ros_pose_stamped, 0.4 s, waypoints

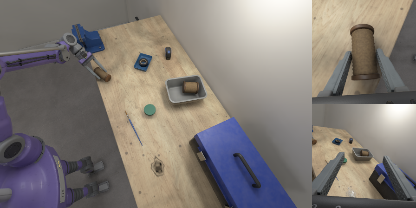R 398 -247 397, 66 74 -15, 74 -61 28, 80. L 447 469 30, 39 -52 -76, -86 -50 -10, 50. Camera 507 -172 797, 20 38 -90, 91 -40 3
right_pose: {position: {x: 0.3979, y: -0.2475, z: 0.3973}, orientation: {x: -0.640, y: -0.403, z: -0.628, w: 0.179}}
right_gripper: {position: 0.0800}
left_pose: {position: {x: 0.4470, y: 0.4689, z: 0.0296}, orientation: {x: 0.802, y: -0.484, z: 0.324, w: 0.131}}
left_gripper: {position: 0.0504}

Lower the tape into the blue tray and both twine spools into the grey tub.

right_pose: {position: {x: 0.3977, y: -0.2478, z: 0.3974}, orientation: {x: -0.640, y: -0.403, z: -0.628, w: 0.179}}
left_pose: {position: {x: 0.4717, y: 0.4481, z: 0.0644}, orientation: {x: 0.804, y: -0.475, z: 0.330, w: 0.139}}
left_gripper: {position: 0.0344}
